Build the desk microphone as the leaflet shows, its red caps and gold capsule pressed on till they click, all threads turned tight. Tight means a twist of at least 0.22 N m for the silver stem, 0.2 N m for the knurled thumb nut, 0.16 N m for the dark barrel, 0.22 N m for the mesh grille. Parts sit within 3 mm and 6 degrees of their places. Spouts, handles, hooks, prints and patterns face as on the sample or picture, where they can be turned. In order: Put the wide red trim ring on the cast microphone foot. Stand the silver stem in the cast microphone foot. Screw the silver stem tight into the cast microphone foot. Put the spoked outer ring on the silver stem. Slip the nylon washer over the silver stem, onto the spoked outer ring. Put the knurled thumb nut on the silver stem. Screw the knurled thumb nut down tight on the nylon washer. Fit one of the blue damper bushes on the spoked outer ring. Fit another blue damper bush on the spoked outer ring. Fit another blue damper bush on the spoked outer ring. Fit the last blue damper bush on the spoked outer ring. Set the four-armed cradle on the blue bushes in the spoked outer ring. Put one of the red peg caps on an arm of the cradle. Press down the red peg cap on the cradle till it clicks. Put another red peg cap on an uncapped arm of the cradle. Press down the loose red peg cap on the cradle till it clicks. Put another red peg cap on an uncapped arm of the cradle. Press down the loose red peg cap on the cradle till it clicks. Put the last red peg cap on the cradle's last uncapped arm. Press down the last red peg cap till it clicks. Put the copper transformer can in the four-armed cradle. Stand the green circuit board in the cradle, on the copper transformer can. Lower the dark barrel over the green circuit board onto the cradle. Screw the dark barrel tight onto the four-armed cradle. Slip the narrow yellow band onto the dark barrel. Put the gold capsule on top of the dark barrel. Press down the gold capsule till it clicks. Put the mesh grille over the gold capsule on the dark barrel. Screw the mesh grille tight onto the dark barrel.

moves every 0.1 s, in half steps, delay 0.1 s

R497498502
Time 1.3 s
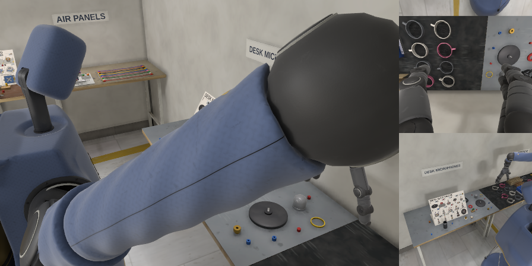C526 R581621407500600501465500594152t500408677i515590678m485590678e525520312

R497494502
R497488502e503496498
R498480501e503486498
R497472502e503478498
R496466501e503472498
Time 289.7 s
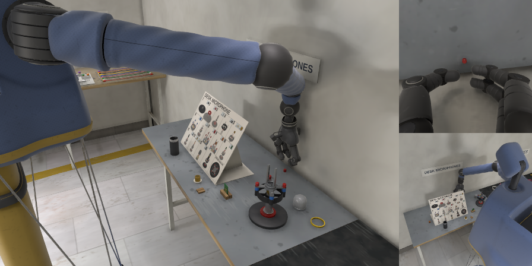C526 R593685546510599509473494596020t500478659i515520660m485520660e540553450

R498516499501498498500
R497508501
R497502501e499502508
hold
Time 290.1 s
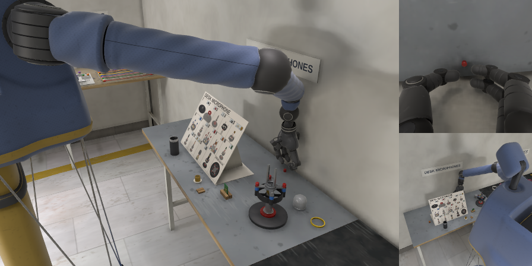C526 R593689546510599509471494595020t500478659i515520660m485520660e540555451

hold
hold
R496498500
hold
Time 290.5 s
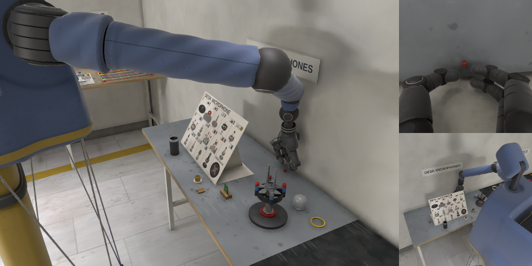C526 R593690546510599510471494595020t500478659i515520660m485520660e540555451

R497498501
hold
R498500499
R496502499
R496506499
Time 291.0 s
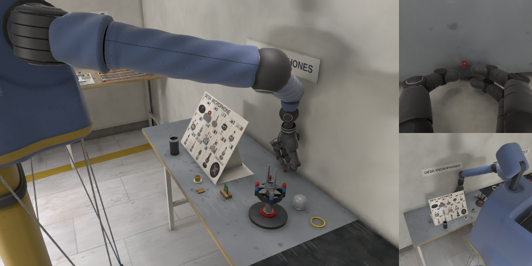C526 R593690546510599509471494595020t500478659i515520660m485520660e540555451

R496506500
R496508500
R496506500
R496506499
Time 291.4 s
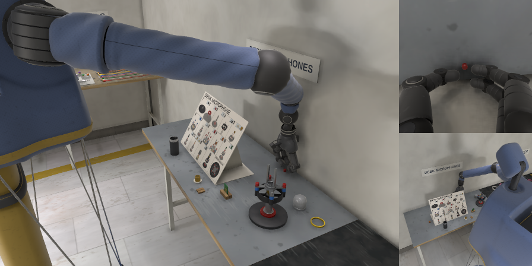C526 R593693546510599509471494595020t500478659i515520660m485520660e540556451

R496506500
R496508500
R496508500
R496508499
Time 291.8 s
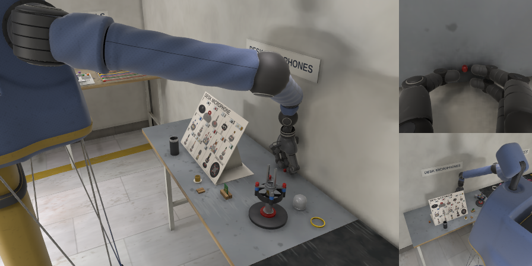C526 R593695545510599509471494595020t500478659i515520660m485520660e539558452

R498508499
R498506499
R497506501
R497506501
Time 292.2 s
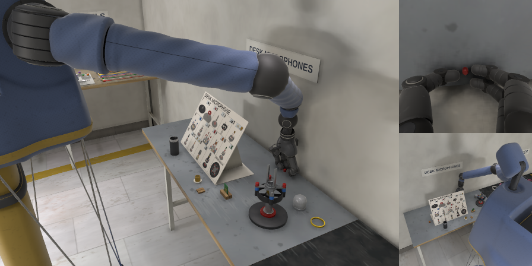C526 R593697545510599509471494595020t500478659i515520660m485520660e539559452

R497496501
Rt500499500
Rt500501499i500498500m500498499
R498496499t500503498i500497499m500496498
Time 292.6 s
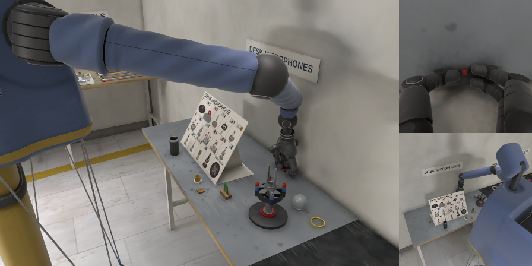C526 R593697546510599509471494595020t500478658i515520660m485520660e539559453

Rt500504498i500496499
hold
Rt500499502i500500501m500500501
Rt500502502i500497501m500497501
R497498501t500503502m500497501
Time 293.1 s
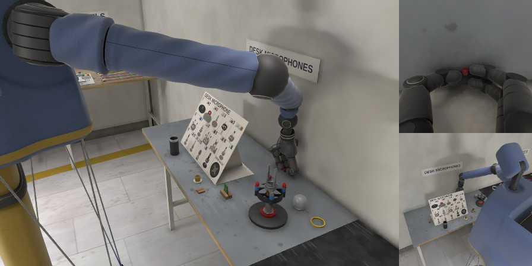C526 R593697545510599509471494595014t500480657i515517659m485517659e539559452

Rt500504501i500496501m500496501
Rt500504500i500496500m500496500
Rt500504500i500496500m500495500
Rt500499500i500501500m500495500
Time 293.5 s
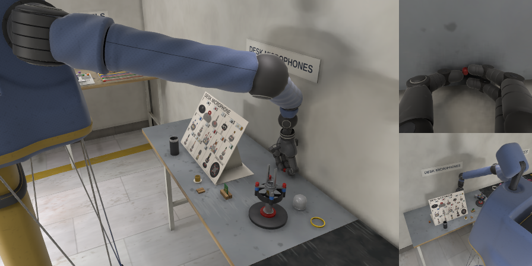C526 R593697546510599509471494595007t500484659i515514660m485513660e539559452

Rm500495500
Rt500501499i500499500m500501500
Rt500504498i500497499m500500499
Rt500506498i500496499m500499499
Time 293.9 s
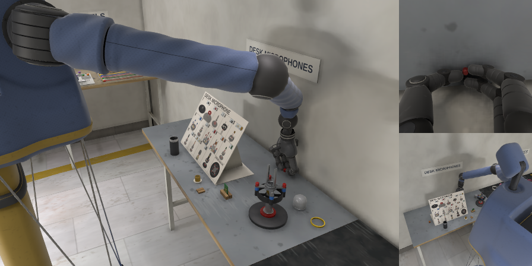C526 R593697545510599509471494595005t500484659i515514660m485509660e539559452

Rt500505498i500496499m500498499
Ri500495499m500498499
Rt500504498
hold
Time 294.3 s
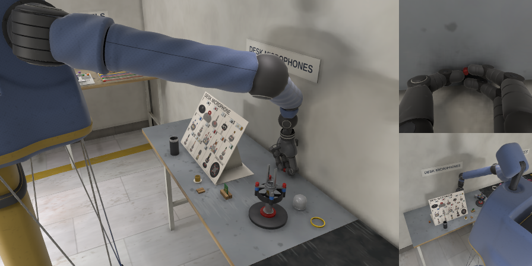C526 R593697545510599509471494595002t500486658i515514660m485507658e539559452

hold
R498494499
R498490499
R497476501
R496458500i500494497m500499500
R494438498500506500500
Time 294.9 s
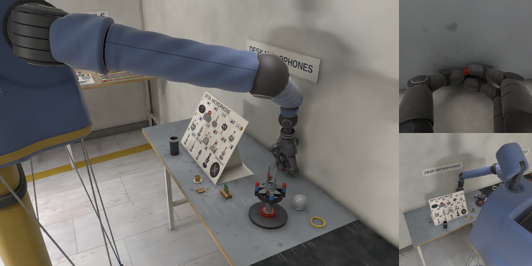C526 R593695545510599509471494595002t500486658i515514660m485507658e539558452

R492424493499514502500
R490410481497522501500e506462477
R487404467497528503500e505456463
R485412448497532501500e502460443
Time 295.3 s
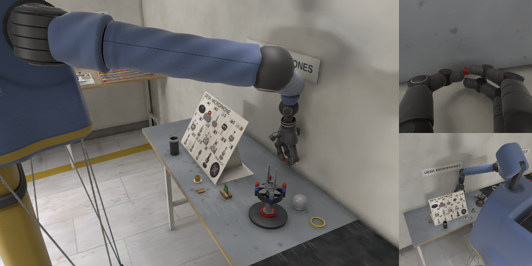C526 R592681543511599508480494598001t500486658i515514660m485506658e541551446

R486424429497534501500e499468434
R485436415499536502500e495476421
R483448408499536502500e491484420
R482456406498536499500e488486419
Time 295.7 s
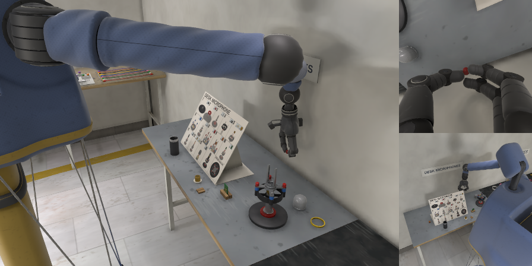C526 R589665530512599505504494600001t500486658i515514660m485506658e540543430

R482456406498536499500e485482420
R480458405497536501500
R481456403497536501500
R482456406498536499500
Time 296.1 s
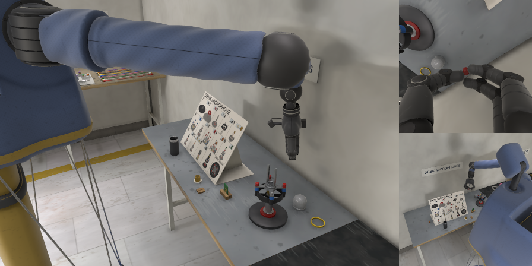C526 R586656510514599502529494595001t500486658i515514660m485506658e537539412

R482456406498536499500e478466432
R477456406497534501500e478458434
R472456409498534499500e474468433
R463458411498536499500
